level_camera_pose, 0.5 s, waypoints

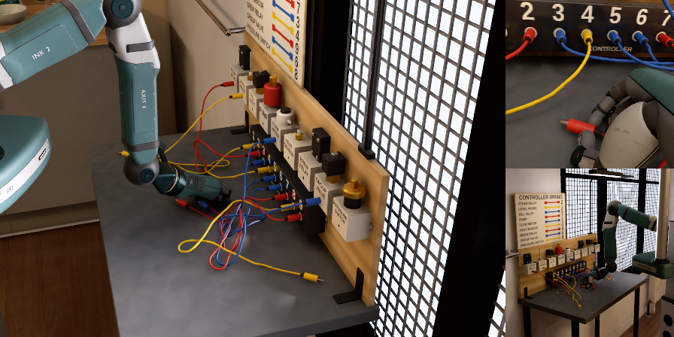R -101 812 1268, 12 80 59, 99 -4 -15, 0, tips 19 37 105, 18 59 107, 6 44 64. Base. Camera 808, 0 50 87, 100 0 0
R475703567512580559599496485000t500500500i500500500m500500500 B500500500

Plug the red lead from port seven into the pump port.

R475698567512580559599496485000t500510495i502490495m500502497
